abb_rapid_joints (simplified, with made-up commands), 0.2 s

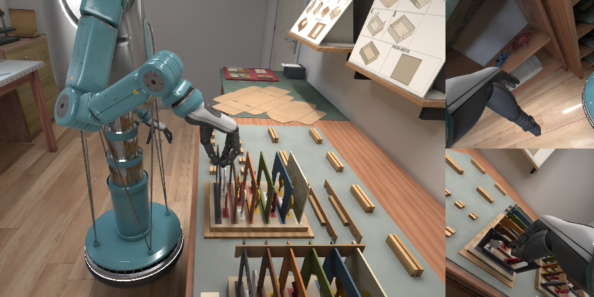R joints -17 23 59 119 50 -84 -22, 269 -557 986, 6 -5 -100, 98 -19 7, 0, tips 15 38 124, 21 53 126, 4 54 125. L joints -9 36 -64 61 -75 -32 138, 144 310 581, -1 0 -100, -100 0 1, 96, tips 15 12 123, 21 -106 124, 4 -106 125. Torso joints 399. Base. Camera 137 -1080 1317, 22 84 -49, 97 -22 5
T_ROB_R: MoveAbsJ [-16.9,23.3,59.2,119.2,50.1,-84.1,-22.1], v10, fine, tool0;
T_ROB_R: g_MoveTo 0.2;
T_ROB_R: Set_thumb [15.3,37.9,124.2];
T_ROB_R: Set_index [20.8,52.6,125.7];
T_ROB_R: Set_middle [4.1,53.7,124.8];
T_ROB_L: MoveAbsJ [-8.9,36.3,-64.1,61.2,-75.0,-31.8,138.3], v10, fine, tool0;
T_ROB_L: g_MoveTo 96.0;
T_ROB_L: Set_thumb [15.2,12.0,123.1];
T_ROB_L: Set_index [21.2,-105.7,124.2];
T_ROB_L: Set_middle [4.1,-106.2,125.3];
Set_torso [399.2];
Set_base [0.0,0.0,0.0];

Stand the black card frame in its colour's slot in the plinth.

T_ROB_R: MoveAbsJ [-16.7,23.2,59.5,118.0,51.1,-83.8,-22.6], v30, fine, tool0;
T_ROB_R: g_MoveTo 0.0;
T_ROB_R: Set_thumb [16.1,41.0,123.3];
T_ROB_R: Set_index [20.6,50.2,124.9];
T_ROB_R: Set_middle [4.2,52.5,124.2];
